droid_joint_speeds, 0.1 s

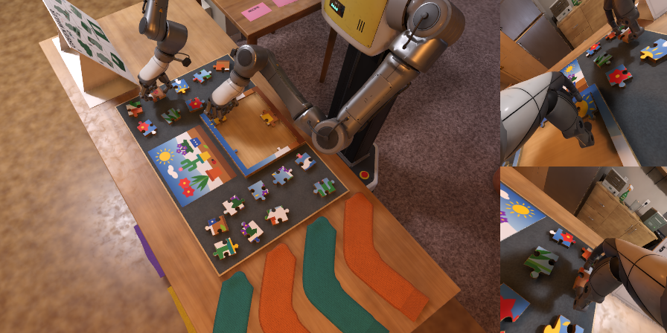R joints 85 59 -112 90 -130 33 -99, 673 -291 880, 1 0 -100, 100 0 1, 26, tips 15 22 123, 18 78 124, 7 48 71, -11 46 63. L joints 39 7 -68 104 1 -102 81, 526 -100 880, 1 -1 -100, -100 -4 -1, 30, tips 14 -19 122, 17 -83 123, 7 -47 80, -11 -43 71. Torso joints 786. Base. Camera 883 606 1896, -27 -41 -87, -83 56 0

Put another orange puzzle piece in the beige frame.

[0.00, -0.01, -0.01, -0.03, 0.03, -0.02, -0.03, 0.90, 0.000, 0.000, 0.000, 0.000, 0.000, 0.000, 0.000, 0.000, 0.000, 0.000, 0.000, 0.000, -0.02, -0.01, -0.03, -0.05, -0.02, 0.04, 0.01, 0.71, 0.000, 0.000, 0.000, 0.000, 0.000, 0.000, 0.000, 0.000, 0.000, 0.000, 0.000, 0.000, 0.001, 0.000, 0.000, 0.00]
